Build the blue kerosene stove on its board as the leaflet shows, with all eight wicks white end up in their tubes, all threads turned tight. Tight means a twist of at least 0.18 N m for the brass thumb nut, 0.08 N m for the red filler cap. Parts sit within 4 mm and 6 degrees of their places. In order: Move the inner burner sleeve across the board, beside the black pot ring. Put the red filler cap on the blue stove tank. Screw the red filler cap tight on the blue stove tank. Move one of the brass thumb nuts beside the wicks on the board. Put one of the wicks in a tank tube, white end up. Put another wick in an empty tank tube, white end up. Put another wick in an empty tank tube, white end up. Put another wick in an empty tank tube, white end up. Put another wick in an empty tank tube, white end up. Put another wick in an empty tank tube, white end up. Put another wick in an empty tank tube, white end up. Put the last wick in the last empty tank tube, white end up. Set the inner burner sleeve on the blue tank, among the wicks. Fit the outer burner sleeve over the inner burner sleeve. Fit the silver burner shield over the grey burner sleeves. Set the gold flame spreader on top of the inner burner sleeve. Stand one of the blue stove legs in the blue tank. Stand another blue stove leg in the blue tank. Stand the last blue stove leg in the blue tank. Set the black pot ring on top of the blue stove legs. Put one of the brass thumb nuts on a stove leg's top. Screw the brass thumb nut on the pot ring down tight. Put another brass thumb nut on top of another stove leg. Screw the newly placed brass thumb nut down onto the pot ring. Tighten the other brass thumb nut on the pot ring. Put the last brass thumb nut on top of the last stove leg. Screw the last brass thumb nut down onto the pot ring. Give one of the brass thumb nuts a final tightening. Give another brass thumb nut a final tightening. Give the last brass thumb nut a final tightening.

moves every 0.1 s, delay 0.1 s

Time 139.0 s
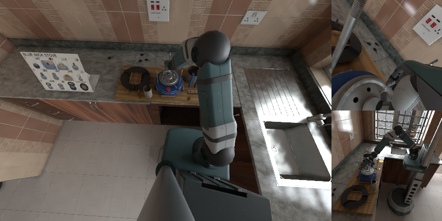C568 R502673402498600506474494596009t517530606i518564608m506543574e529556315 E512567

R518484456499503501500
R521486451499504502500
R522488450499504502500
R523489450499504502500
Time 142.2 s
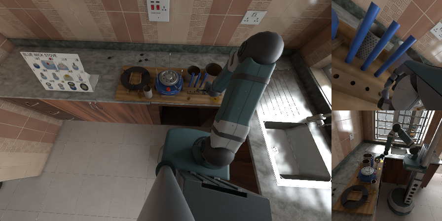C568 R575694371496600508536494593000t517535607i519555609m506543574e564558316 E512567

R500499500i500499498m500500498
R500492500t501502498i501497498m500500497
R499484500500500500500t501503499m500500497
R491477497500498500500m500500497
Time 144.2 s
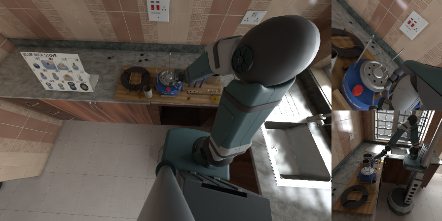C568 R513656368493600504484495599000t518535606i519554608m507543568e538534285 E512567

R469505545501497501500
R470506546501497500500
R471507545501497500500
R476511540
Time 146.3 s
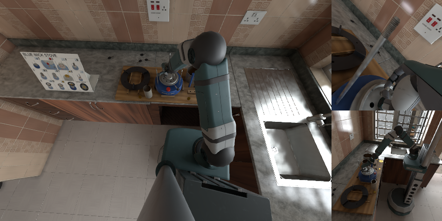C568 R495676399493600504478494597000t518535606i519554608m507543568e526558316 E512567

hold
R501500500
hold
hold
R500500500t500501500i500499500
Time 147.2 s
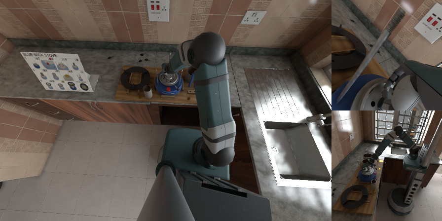C568 R495677399493600505478494597000t518534607i519555608m507543568e526558316 E512567

hold
Rt500499500i499505500m500500504
Rm500500504
R502496497
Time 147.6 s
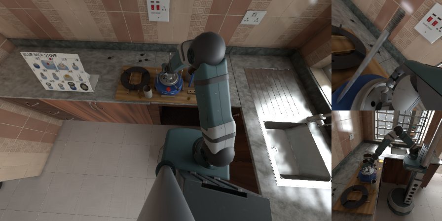C568 R495677399493600505478494597011t517528606i518564608m507543571e526558316 E512567

R505490493500501500500
R512485484
R521484473500500499500
R528484464501500497500
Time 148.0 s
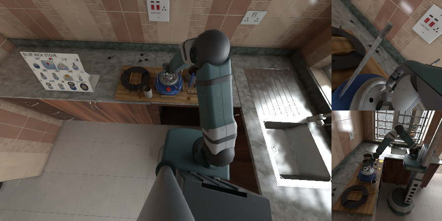C568 R498673396493600505479494597009t517530606i518564608m507543574e527554313 E512567

R532485459501500497500
R534486457500500496500
R534486456500500496500
R534486456500500496500
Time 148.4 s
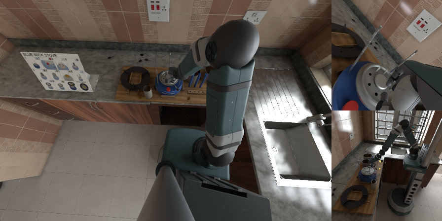C568 R510667379497600506478493597009t518530606i518564608m507543574e533543301 E512567

R534486456500501496500
R538489460500503496500
R543495466500505496500
R548505480499508497500
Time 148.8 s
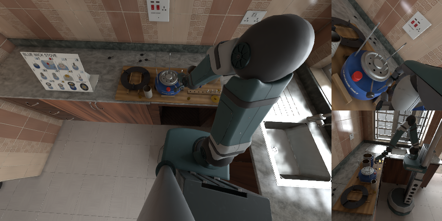C568 R524661361502600508480493598009t518530606i518564608m507543574e540534287 E512567

R550517496499511498500
R551525509499513499500
R552528516499513499500
R552528517500513499500
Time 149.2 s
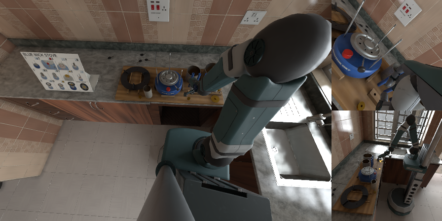C568 R544667357506600506494494600009t518530606i518564608m507543574e546535289 E512567

R552529517500512499500
R551529517500512499500
R551529517500511499500
R549528516501510499500
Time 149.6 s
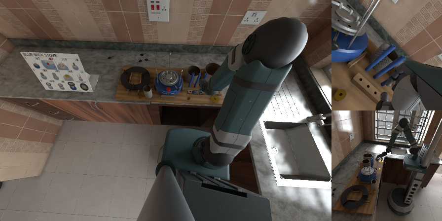C568 R564678364507600504512495599009t518530606i518564608m507543574e555544303 E512567

R546526515501510499500
R537524512501508500500
R523521507
R512515503500502499500
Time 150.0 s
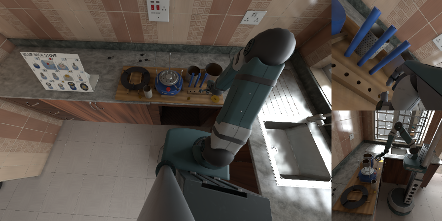C568 R582690370507600504525494597009t518530606i518564608m507543574e566556314 E512567

R505508501
R502502500
hold
hold
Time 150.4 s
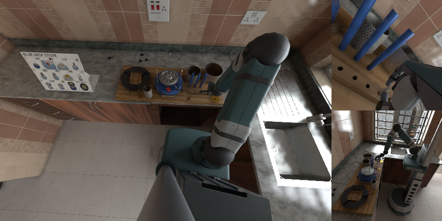C568 R584693371508600504526494596009t518530606i518564608m507543574e567558315 E512567

R500500500500500500500t500505500i500495500
hold
Ri501495500
Ri501495500
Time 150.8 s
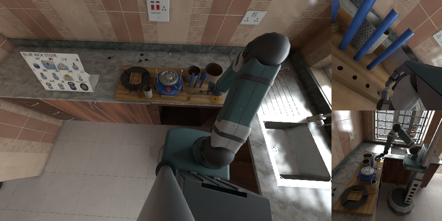C568 R584693371508600504526494596003t518534606i518560608m507543574e567558315 E512567

Rt500501500i501495500
Rt500497500i500495500
Ri500497500
Rt500501499i500499499
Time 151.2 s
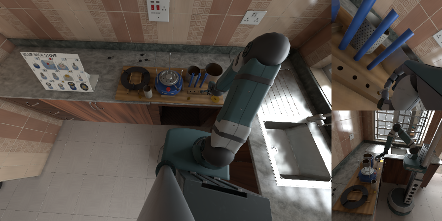C568 R584693371508600504526494596001t517533607i519555608m507543574e567558315 E512567

R500495500m500500497
R500487500t500503499i500499499
R494479498500499500500m500500497
R483474494500497500500i500498499m500500497
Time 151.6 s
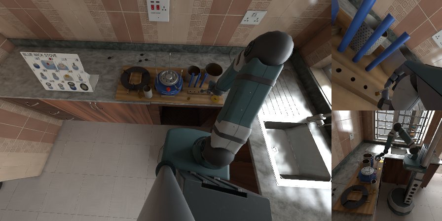C568 R584690370508600504526494596000t517534606i519555608m507543571e567556314 E512567

R471472489500494500500t500502500
R460471486500492500500i500498499
R454471484500490500500
R452472484500489500500
